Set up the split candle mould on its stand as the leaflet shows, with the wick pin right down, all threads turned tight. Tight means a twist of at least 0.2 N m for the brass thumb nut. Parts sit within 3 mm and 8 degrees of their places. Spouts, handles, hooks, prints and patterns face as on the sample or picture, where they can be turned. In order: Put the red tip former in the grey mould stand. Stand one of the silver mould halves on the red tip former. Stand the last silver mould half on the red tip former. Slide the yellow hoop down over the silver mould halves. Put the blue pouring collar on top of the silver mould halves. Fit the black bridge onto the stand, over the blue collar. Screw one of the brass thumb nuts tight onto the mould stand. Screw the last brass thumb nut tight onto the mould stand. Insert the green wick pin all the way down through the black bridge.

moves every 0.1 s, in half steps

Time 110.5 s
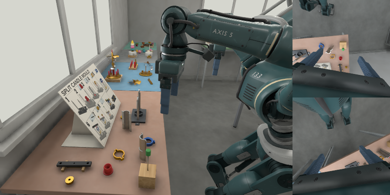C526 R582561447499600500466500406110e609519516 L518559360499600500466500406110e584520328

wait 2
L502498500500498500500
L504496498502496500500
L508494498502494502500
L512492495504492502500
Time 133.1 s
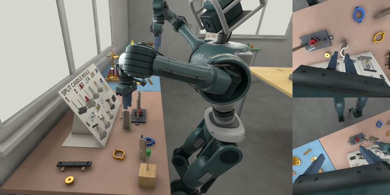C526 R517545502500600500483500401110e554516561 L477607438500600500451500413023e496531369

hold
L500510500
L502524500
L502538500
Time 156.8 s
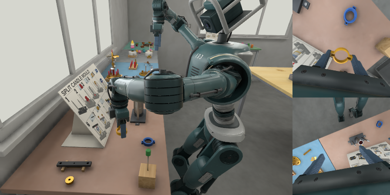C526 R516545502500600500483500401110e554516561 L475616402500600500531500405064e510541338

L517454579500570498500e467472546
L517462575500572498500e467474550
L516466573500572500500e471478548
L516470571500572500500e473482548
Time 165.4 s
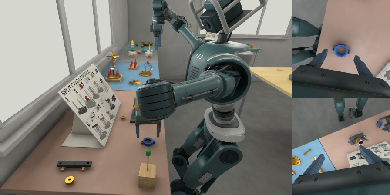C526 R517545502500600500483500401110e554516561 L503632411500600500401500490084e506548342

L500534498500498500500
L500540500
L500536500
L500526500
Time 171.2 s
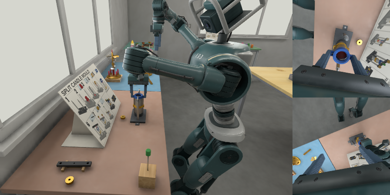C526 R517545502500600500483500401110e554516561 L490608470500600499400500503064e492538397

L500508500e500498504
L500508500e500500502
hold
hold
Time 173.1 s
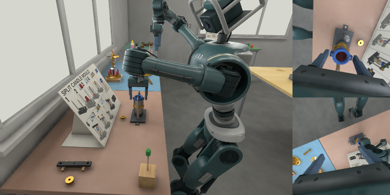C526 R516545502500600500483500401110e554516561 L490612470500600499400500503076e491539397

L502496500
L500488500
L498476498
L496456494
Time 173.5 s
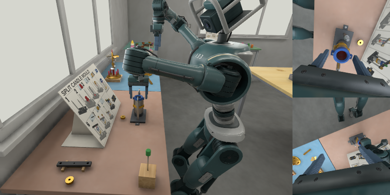C526 R516545502500600500483500401110e554516561 L490609470500600499400500503076e492538397

L491442485e507464480
L475446457500490500500
L458458428500478500500
L442476405500466500500
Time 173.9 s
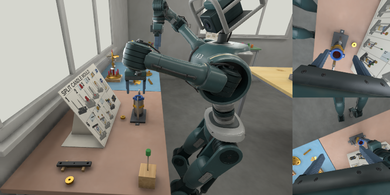C526 R517545502500600500483500401110e554516561 L485598462500600500400500496076e493532388

L436488396500456500500e511494409
L435500392498450500500e515498413
L433502390498444500464e519502417
L433506390500440500500e521506423
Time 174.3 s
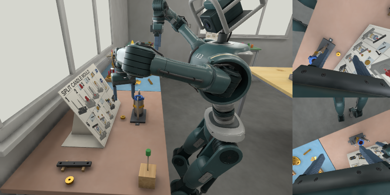C526 R517545502500600500483500401110e554516561 L471597440500600500407500462076e495532370

L433508390500438500500e522508431
L433510392500438500500e522510439
L433512390498436500500e521512447
L433514390498436500500e519514455
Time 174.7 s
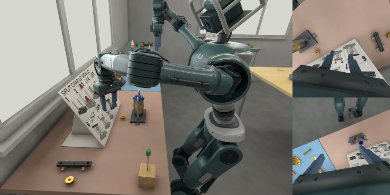C526 R517545502500600500483500401110e554516561 L457599417501600500434501425040e500534356

L433516392498436500500e516516463
L433522392500438502500e512520469
L433526394500442502500e507520480
L436536396500448500500e501522490
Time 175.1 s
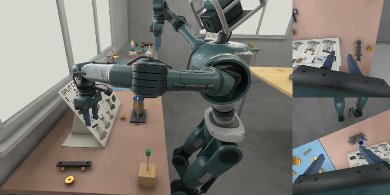C526 R517545502500600500483500401110e554516561 L443603394501600501472501404040e502538350

L438548402498454500500
L445568415498462502500
L456584431498472502500
L471588456500486502500
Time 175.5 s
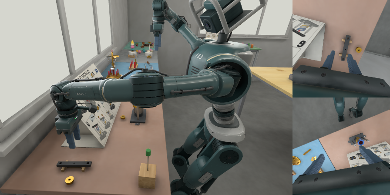C526 R517545502500600500483500401110e554516561 L432616376501600500501500400040e500546351

L483580477
L494558492
L498536498
L500516502
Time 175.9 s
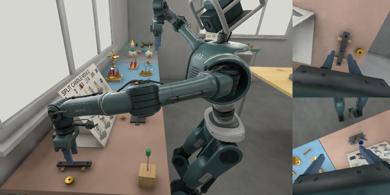C526 R516545502500600500483500401110e554516561 L430629373500600500502500400040e499553353

hold
hold
hold
L500506498
L500512498
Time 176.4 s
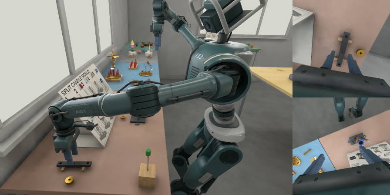C526 R517545502500600500483500401110e554516561 L430630373500600500502500400040e499554353

L502524498500498500500e494504506
L502532498e494508508
L502528498e494512506
L500520498
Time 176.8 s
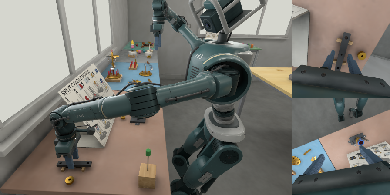C526 R517545502500600500483500401110e554515561 L430636372500600500503500400040e498555354

hold
L500502500
hold
L500500500498500500470
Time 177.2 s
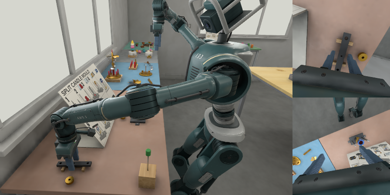C526 R517545502500600500483500401110e554516561 L430637372500600500503500400040e498556354

hold
hold
hold
hold
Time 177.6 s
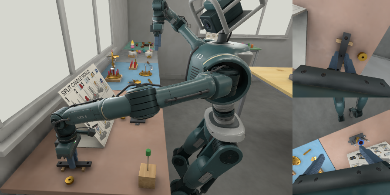C526 R517545502500600500483500401110e554516561 L430637372500600499503499400019e498556354

hold
L500494500
L500486500
L500474500
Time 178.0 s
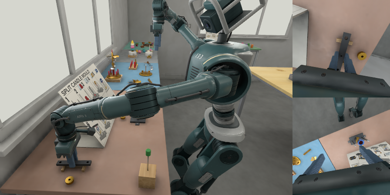C526 R516545502500600500483500401110e554516561 L430635372500600499503499400019e498555354

L500460500
L500456500
L500464500
L500480500
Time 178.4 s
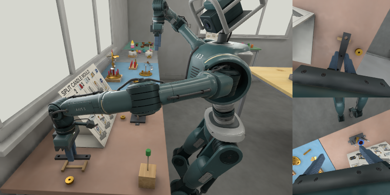C526 R517545502500600500483500401110e554516561 L430627372500600500503500400019e499552352

hold
hold
hold
L502490500
L504476502
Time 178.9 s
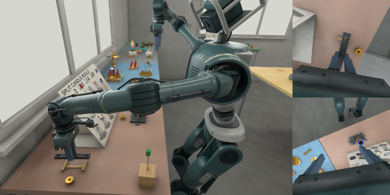C526 R516545502500600500483500401110e554516561 L430626372500600500503500400019e499551352

L508454506
L521438515500502500500
L542428534500512500500e522454471
L565432554502524498500e530452466
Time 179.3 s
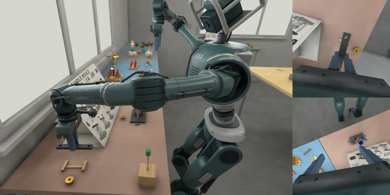C526 R516545502500600500483500401110e554516561 L434614376499600500500500400019e503544347

L580446571502536498500
L587460581502546498500
L588470589500556500500
L586476593500560500500
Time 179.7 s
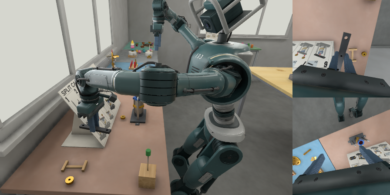C526 R517545502500600500483500401110e554516561 L452605391499600500469500405019e507538342

L582478597502564498500e493478516
L578480601502568498500
L576480604502570498500
L572480604502570498500
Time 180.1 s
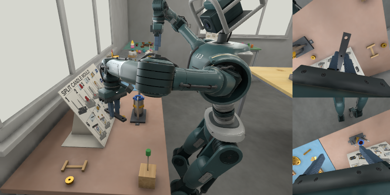C526 R517545502500600500483500401110e554516561 L468601412500600501429500430019e505534347

L569476606502568498500e470480560
L565476608502564498500e468476572
L561474611502560500500e469478582
L557472611502558498500e471482588
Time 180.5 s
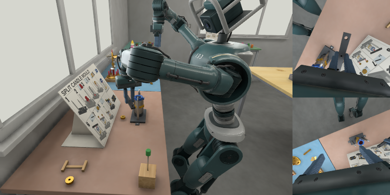C526 R517545502500600500483500401110e554516561 L482596434501600501405501470019e499530361

L551472613502552498500e474482598
L547472613500542500500
L543478610500528500500
L534488600502514500500
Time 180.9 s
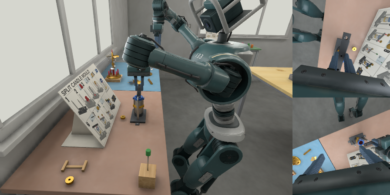C526 R517545502500600500483500401110e554515561 L492590457502600500400502500019e494527383

L523506577502506500500
L513522553e499506552
L506530526
L502524508
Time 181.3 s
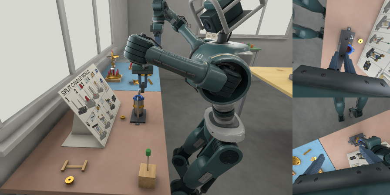C526 R517545502500600500483500401110e554516561 L496593470502600501400502503019e494528395

L500514500
hold
hold
hold
L492502498
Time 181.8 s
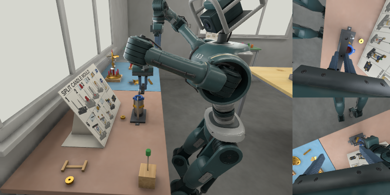C526 R517545502500600500483500401110e554516561 L496595470502600501400502503019e494529395

L484506499
L478510499
L476512501
L480512501498498502500
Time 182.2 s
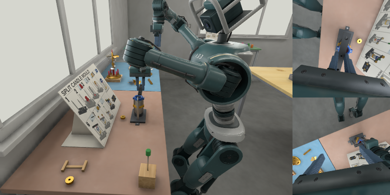C526 R516545502500600500483500401110e554516561 L492597470502600501400502503019e493531395

L486512501
L490512501500500502500
L492512500
L496508500
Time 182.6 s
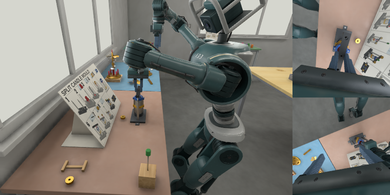C526 R517545502500600500483500401110e554516561 L490599470501600501400501502019e493532396

L500506500
hold
hold
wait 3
L498502502
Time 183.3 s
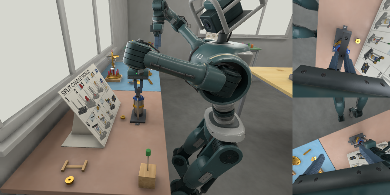C526 R517545502500600500483500401110e554516561 L490600470501600501400501502019e493533396

L500506502
L500512500
L500516498
L500522500
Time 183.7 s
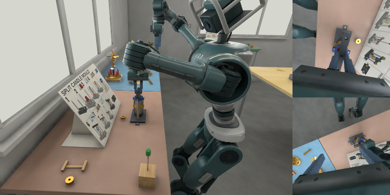C526 R517545502500600500483500401110e554516561 L489602470501600501400501502019e492534396

L500526500
L500522500
L500516500e500500504
hold
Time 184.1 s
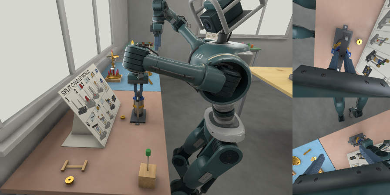C526 R517545502500600500483500401110e554516561 L490607470501600501400501502019e492536396

hold
L500504500
hold
L500504500500500500513
hold
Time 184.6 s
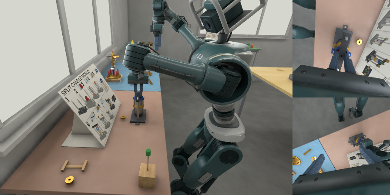C526 R517545502500600500483500401110e554516561 L490607470500600500400500502022e492535397

hold
hold
R498502498 L500500500
R494508496 L500490500
